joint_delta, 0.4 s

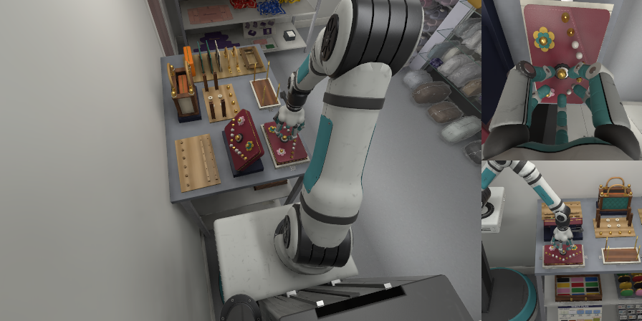R joints 17 29 115 0 36 124, 517 -135 99, 0 0 -100, -77 -64 0, 45, tips 0 -31 147, 28 -9 146, 18 24 147, -17 24 146, -28 -9 146. Torso joints 755. Base. Head -12 60. Camera 8 172 825, 49 -10 -87, -21 -98 0

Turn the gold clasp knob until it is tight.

R501467499500535499525t500488500i512496500m507510500r492511500l488496500 B500500500
